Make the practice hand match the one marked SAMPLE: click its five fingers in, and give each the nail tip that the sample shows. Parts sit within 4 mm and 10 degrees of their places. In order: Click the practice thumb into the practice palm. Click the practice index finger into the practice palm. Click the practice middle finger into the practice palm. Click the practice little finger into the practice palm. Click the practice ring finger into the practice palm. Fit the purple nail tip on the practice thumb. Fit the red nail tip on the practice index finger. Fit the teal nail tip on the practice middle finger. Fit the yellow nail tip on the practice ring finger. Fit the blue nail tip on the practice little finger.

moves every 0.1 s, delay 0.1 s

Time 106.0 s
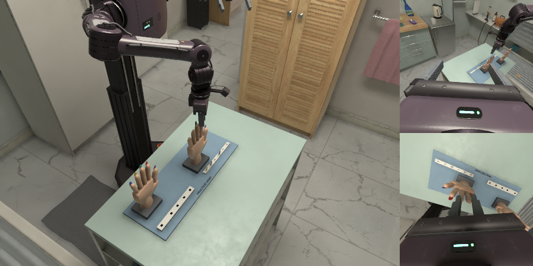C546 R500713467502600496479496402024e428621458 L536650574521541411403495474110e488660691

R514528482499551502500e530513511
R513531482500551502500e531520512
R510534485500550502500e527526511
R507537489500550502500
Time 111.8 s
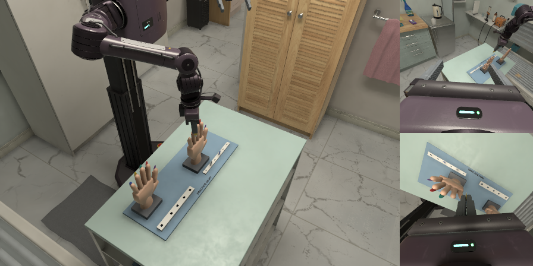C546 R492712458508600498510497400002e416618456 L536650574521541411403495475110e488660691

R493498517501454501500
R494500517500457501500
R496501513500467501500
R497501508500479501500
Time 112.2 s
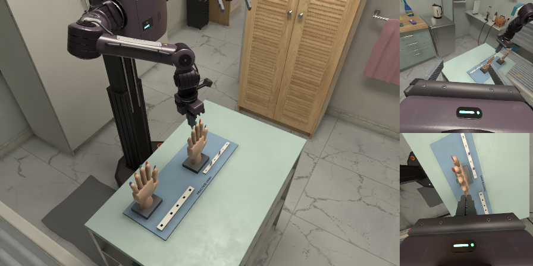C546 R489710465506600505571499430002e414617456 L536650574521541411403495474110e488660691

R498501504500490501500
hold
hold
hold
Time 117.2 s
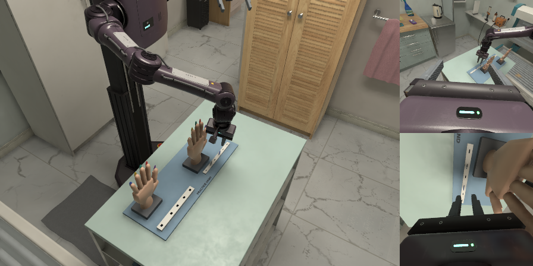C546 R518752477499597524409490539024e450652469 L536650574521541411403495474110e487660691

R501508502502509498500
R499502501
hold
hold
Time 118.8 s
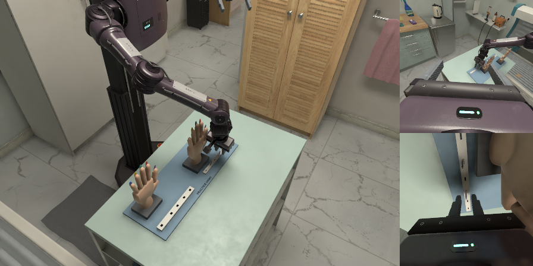C546 R520769482506596527417490554024e451663474 L536650574521541411403495474110e487660691

hold
hold
hold
R498499500
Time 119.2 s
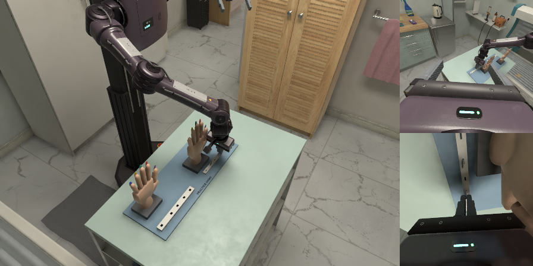C546 R520769482506596527417490554002e451663474 L536650574521541411403495474110e487660691

hold
hold
R499492500
R499485499
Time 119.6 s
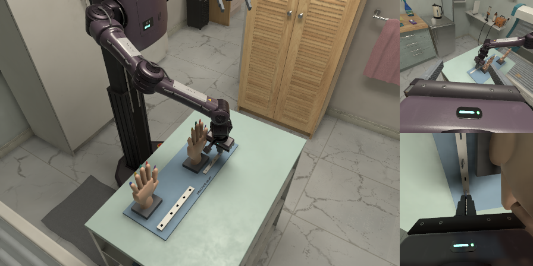C546 R520768482506596527417489554002e451663474 L536650574521541411403495474110e487660691

R500482498
R499483499
R499487500
R499493500
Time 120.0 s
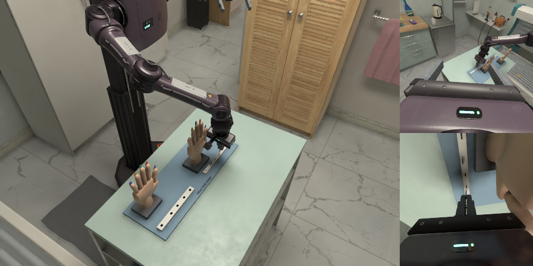C546 R520762481506596527417490554002e450660471 L536650574521541411403495475110e487660691

R498497500
hold
hold
hold
hold
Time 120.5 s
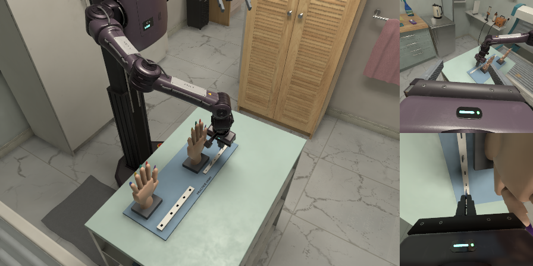C546 R520760481506596527417490554002e450659471 L536650574521541411403495474110e487660691

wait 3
R497491497499493500500
R495481493497483501500
R494468488495471501500
R490459483493461500500
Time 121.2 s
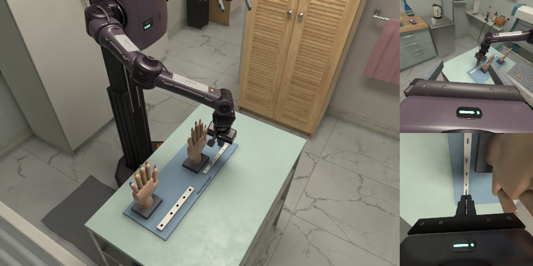C546 R519755479500597525408490539002e451656471 L536650574521541411403495474110e487660691

R486455481492454499500
R482456479493451499500
R479460479493451497500e490460492
R477464480494451496500e481459488
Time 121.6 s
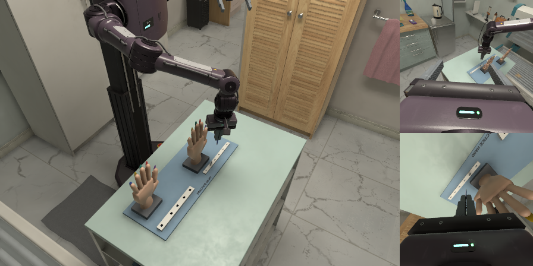C546 R513734469490599507408494462002e450635468 L536650574521541411403495475110e487660691

R476467481495451495500
R475470482497451495500
R475474483498451494500
R476477485499451494500e460484485
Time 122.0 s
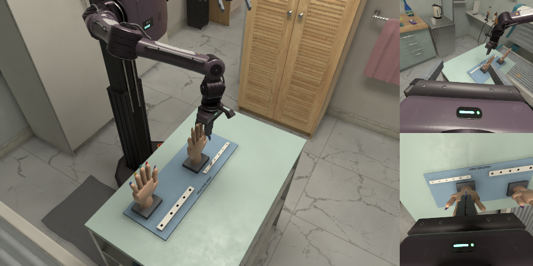C546 R502720461498600496458496409002e435621461 L536650574521541411403495475110e487660691

R476480489501451496500e464492488
R477484493502450498500e468495491
R478489497501450501500e478499494
R479493502500451503500
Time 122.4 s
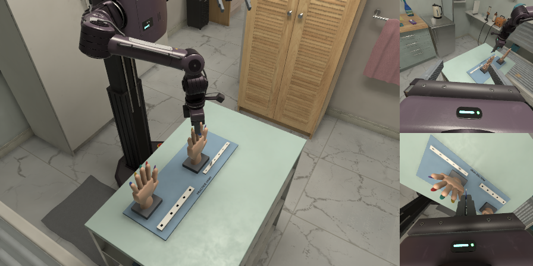C546 R492713458504600499531497405002e420618457 L536650574521541411403495475110e487660691

R481498506499453504500
R483500508498456505500
R486501508497467505500
R491501506498479503500
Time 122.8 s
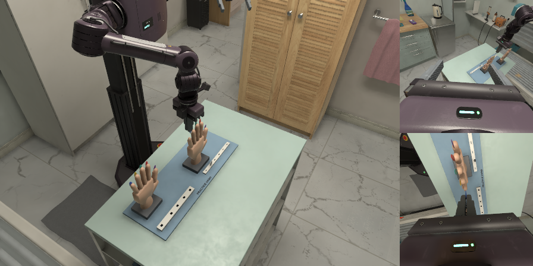C546 R486713460499600497579499438002e418616457 L536650574521541411403495474110e488660691

R496501503499490501500
hold
hold
hold
hold
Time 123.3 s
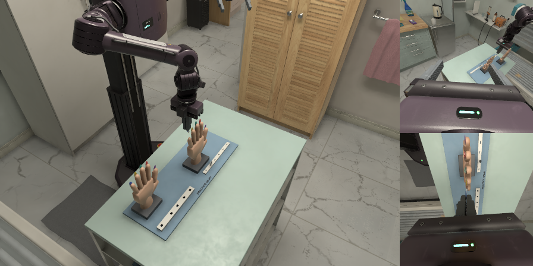C546 R485714461498600495586500449002e418615457 L536650574521541411403495474110e488660691

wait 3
R498503498500501500500
R496507496500503500500
R496510496
R497511497
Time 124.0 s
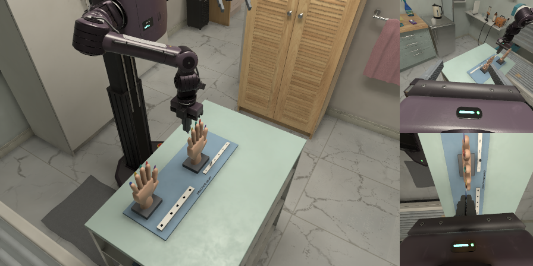C546 R484716460497600495585500447002e418617457 L536650574521541411403495474110e487660691

R499511500e504510498
R500511502e506512498
R501509501e506508499
R501506501e505505500
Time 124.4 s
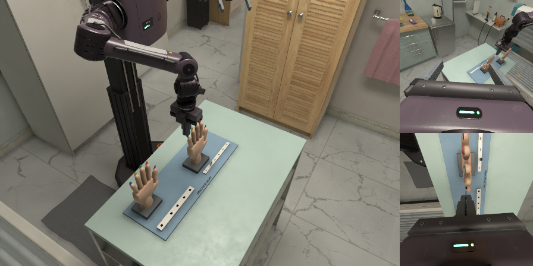C546 R484721460497600496585500447002e420620456 L536650574521541411403495474110e487660691

R500503501
R499502501
R499502501
R499503501
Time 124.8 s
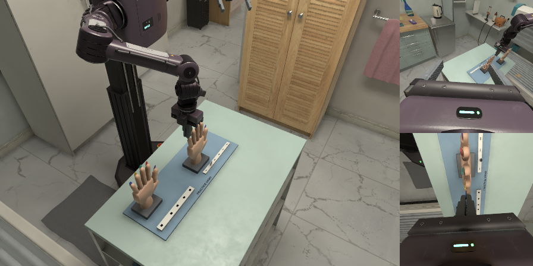C546 R485722460497600495585500447002e420621456 L536650574521541411403495474110e488660691

hold
hold
R499500500
R499498499
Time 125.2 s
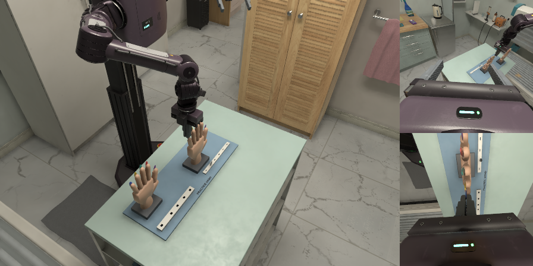C546 R485722460498600495585500447002e420621456 L536650574521541411403495475110e488660691

R499497499
R500498499
R500500500
R500501500
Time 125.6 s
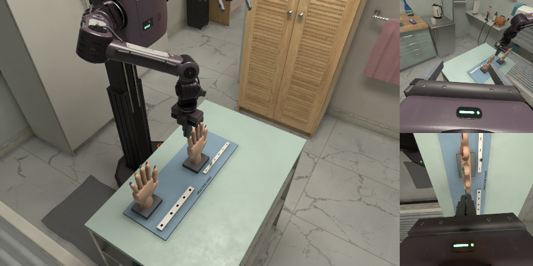C546 R485722460497600496585500447002e420621456 L536650574521541411403495474110e488660691

R500503500
R500503500
R500503500
hold
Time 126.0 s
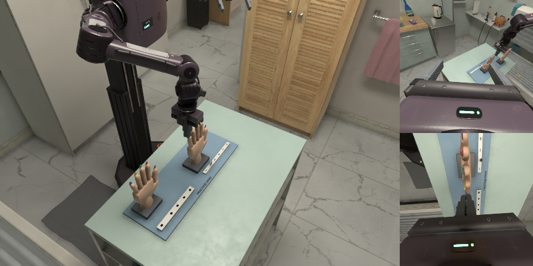C546 R485722460497600496585500447002e420621456 L536650574521541411403495475110e488660691

hold
R500500500
R499498499
R499497499
hold
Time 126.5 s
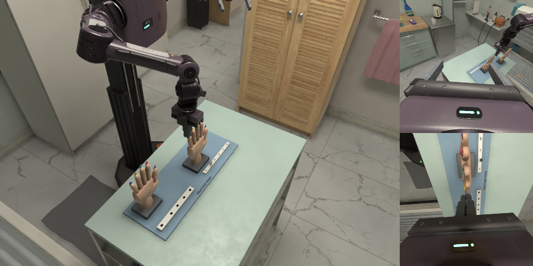C546 R485722460497600496585500447002e420621456 L536650574521541411403495474110e488660691

R500499500
R500501500
R501503501
R501504501
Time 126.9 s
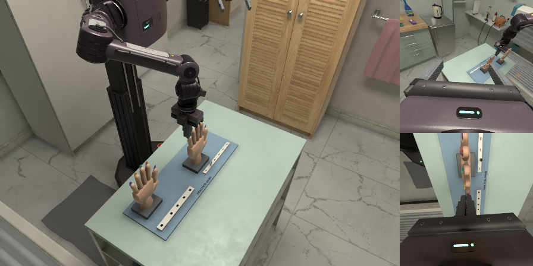C546 R485722460497600496585500447002e421621456 L536650574521541411403495474110e488660691

hold
hold
R500500500
R499497499
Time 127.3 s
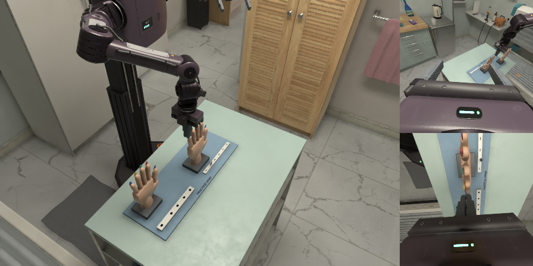C546 R485722460497600495585500447002e421621456 L536650574521541411403495475110e488660691

hold
R498498499
R498500500
R499501500
